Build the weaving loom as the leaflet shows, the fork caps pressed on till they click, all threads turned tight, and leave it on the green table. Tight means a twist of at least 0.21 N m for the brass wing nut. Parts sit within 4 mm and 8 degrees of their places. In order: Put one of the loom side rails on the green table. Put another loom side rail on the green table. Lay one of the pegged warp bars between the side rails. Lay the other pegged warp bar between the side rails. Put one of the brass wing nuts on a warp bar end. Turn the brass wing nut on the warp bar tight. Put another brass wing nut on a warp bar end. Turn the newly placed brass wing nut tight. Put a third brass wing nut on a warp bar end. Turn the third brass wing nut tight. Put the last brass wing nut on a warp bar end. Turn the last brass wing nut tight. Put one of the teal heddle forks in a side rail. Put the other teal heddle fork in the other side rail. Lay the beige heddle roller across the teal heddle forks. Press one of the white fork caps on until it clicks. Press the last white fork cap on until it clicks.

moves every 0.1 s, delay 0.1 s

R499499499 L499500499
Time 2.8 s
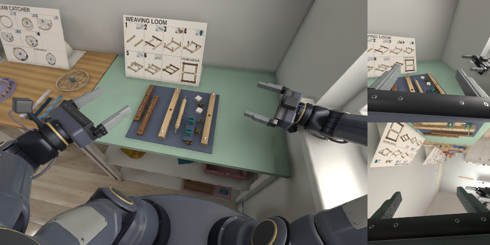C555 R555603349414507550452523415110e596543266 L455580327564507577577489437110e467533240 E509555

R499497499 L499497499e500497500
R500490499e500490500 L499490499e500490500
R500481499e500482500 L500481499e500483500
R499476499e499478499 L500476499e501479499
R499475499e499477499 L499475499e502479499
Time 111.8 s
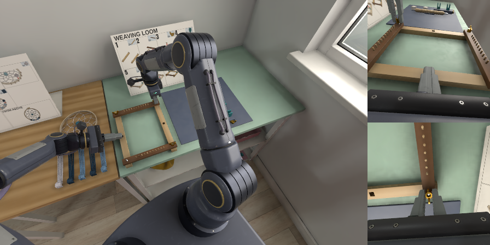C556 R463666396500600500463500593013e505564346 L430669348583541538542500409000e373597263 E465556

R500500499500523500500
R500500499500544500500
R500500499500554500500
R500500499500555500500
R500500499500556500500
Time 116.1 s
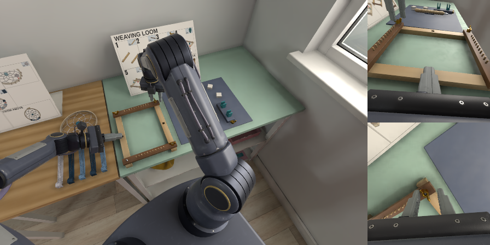C556 R465664398500600499599500487034e491562338 L430669348583541538542500409000e373597264 E465556

R516500506
R518499499
R518499493
R513500486
R505500480
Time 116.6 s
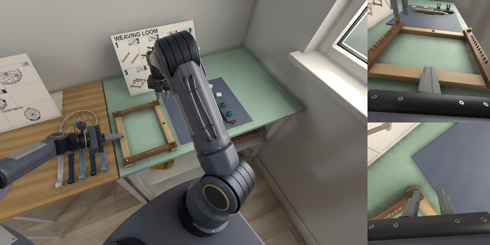C556 R473664399500600500599500487034e495561340 L430669348583541538542500409000e373597264 E465556

R499500477
R494500479
R488499485
R483499493
R481500500
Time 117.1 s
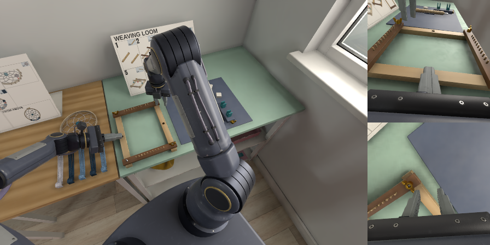C556 R470664390500600500599500487033e495556335 L429669348583541538542500409000e373597264 E465556

R481500507
R488500515
R494500520
R502500521
R507500521
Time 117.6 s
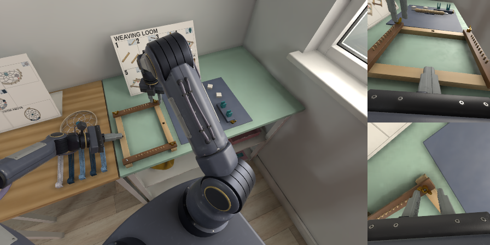C556 R465665397500600499599500487034e491562338 L430669348583541538542500409000e373597264 E465556

R513500516
R516500507
R518499499
R518499493
R513500486
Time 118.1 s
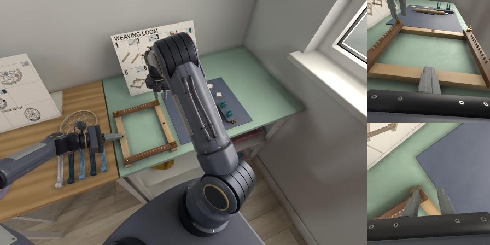C556 R472665400500600500599500487034e496561340 L430669348583541538542500409000e373597264 E465556

R505500480
R498500477
R493500479
R488499486
R484499493
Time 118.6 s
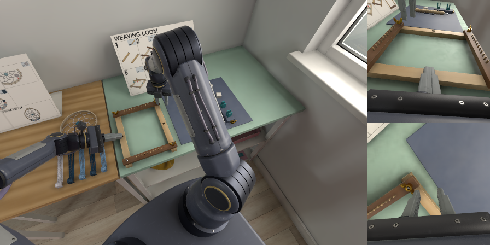C556 R472665391500600500599500487034e496556336 L429669348583541538542500409000e373597264 E465556

R482500500
R483500506
R488500513
R494500519
R501500522
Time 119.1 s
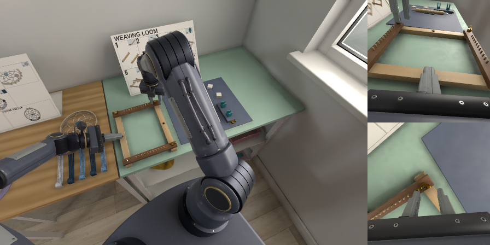C556 R464665393500600499599499487034e491560336 L429669348583541538542500409000e373597264 E465556

R507500522
R513500514
R517499506
R519499499
R518500493
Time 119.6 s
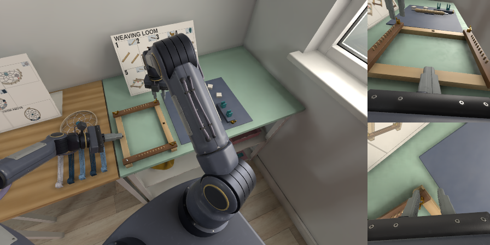C556 R469665401500600500599500487034e494563340 L430669348583541538542500409000e373597264 E465556

R513500486
R505499480
R498500477
R493500479
R488499485
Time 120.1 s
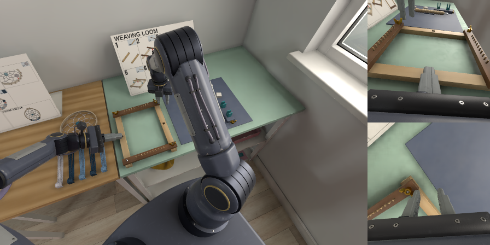C556 R473665391500600500599500487034e496557336 L429669348583541538542500409000e373597264 E465556

R485498489e490498492
R488498491e491499493
R491496494
R490494501
R486492509
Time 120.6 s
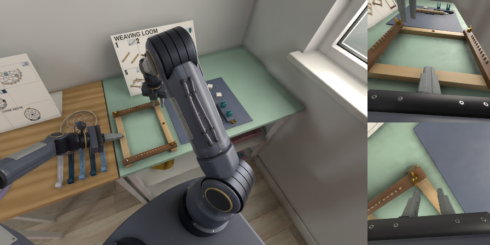C556 R466663388500600500599500487034e492556333 L429669348583541538542500409000e373597264 E465556

R489496518
R495500523
R499501517
hold
hold
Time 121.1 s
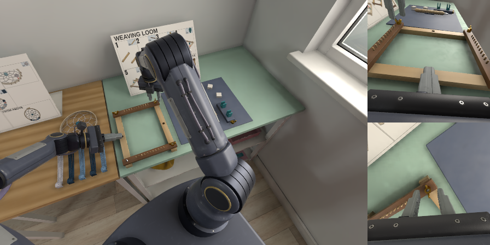C556 R463662396500600499599500487034e491561337 L430669348583541538542500409000e373597264 E465556

hold
R499504500
R499509500
R499511500501500500500
R499510500
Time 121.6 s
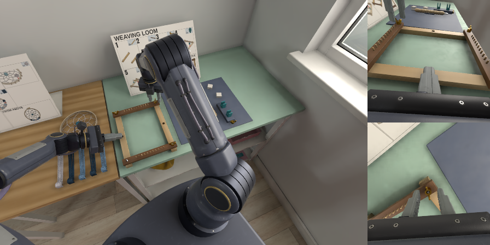C556 R463666396500600500599500487034e490562337 L430669348583541538542500409000e373597264 E465556

R499506500
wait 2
R500499499500500500466
hold
R500500500
hold
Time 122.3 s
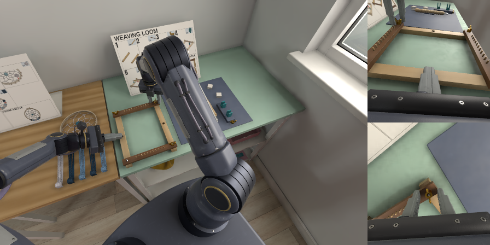C556 R463667396500600500599500487033e489563338 L430669348583541538542500409000e373597264 E465556

hold
hold
R500500499500503500500
R500500499500521500500
R500500499500541500500
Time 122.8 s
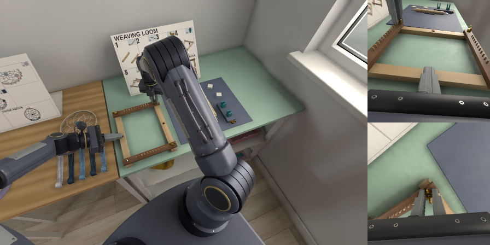C556 R463667396500600500599500485013e489563338 L430669348583541538542500409000e373597264 E465556

R500500499500551501500
R500500499500552501500
R500500499500553500500
R500500500500553500500
R500500500500553500500
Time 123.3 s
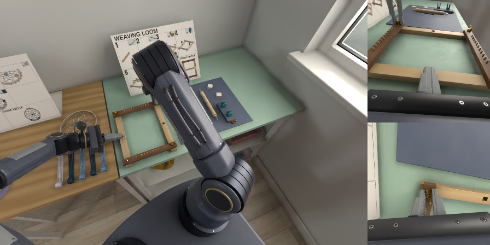C556 R463667396500600500542500409013e481565333 L430669348583541538542500409000e373597264 E465556

R500500500500551500500
R500500500500544500500
R500500500501538500500
R500500500501534500500
R500500500500531500500
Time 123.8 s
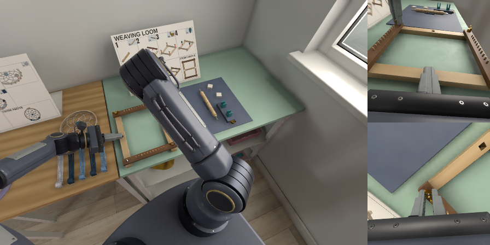C556 R463667396500600500468500405012e476568331 L430669348583541538542500409000e373597264 E465556

R500500500500520500500e493505496
hold
hold
hold
hold
R500500500500509500500
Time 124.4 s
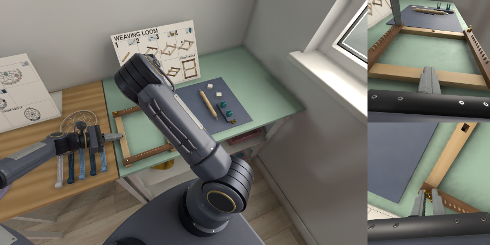C556 R463667396500600500443500418012e474569329 L430669348583541538542500409000e373597264 E465556

R500500500500515500500
R500500500500512500500
hold
hold
R500500500501502500527
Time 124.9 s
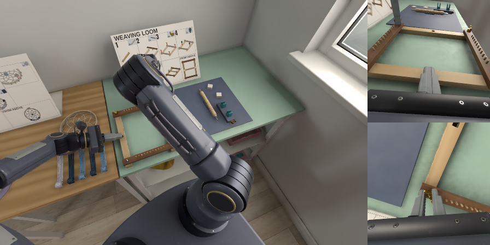C556 R463667396500600500432500426012e473570329 L430669348583541538542500409000e373597264 E465556

hold
hold
hold
hold
hold
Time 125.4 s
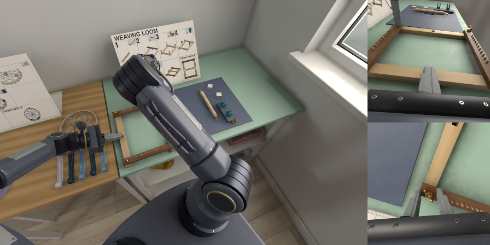C556 R463667396500600501432501427038e473570328 L430669348583541538542500409000e373597264 E465556

R501498499
R501492499
R501483499500499500500
R505470498499496500500
R513463495499490500505
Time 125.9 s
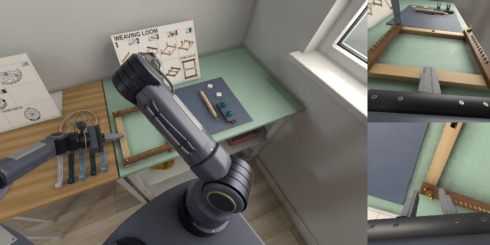C556 R463662396500600501432501427039e474566327 L430669348583541538542500409000e373597264 E465556

R528472491500480500500
R541488487500471500500
R547498485500466500500
R547501485500465499500
R547502485500465499500
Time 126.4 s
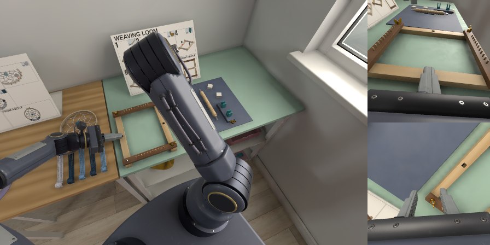C556 R481653390499600501472500404044e489551324 L429669348583541538542500409000e373597264 E465556

R548502485500465499500
R548501485500466500500
R546501485499466500500
R546502485500466499500
R547502484500465499500
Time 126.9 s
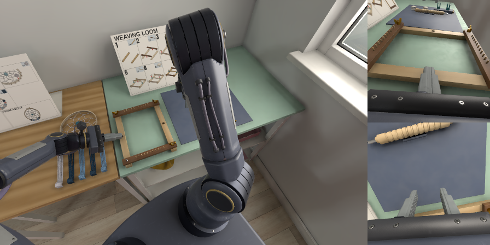C556 R504654383499600501529501404044e506543324 L429669348583541538542500409000e373597264 E465556

R546501485500466499500
R548501485500465499500
R547501485500465500500
R546501485499466500500
R547502485499466499500
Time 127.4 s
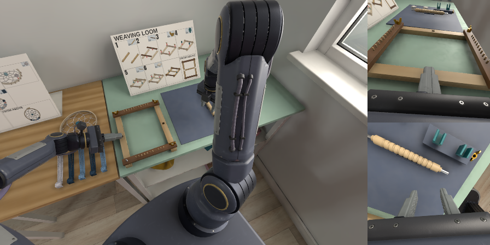C556 R529655375499600501581501441044e527538322 L429669348583541538542500409000e373597264 E465556

R545502485500466499500
R543501485500467499500
R541501486500469499500
R531501490500477500500
R520500494500485500500
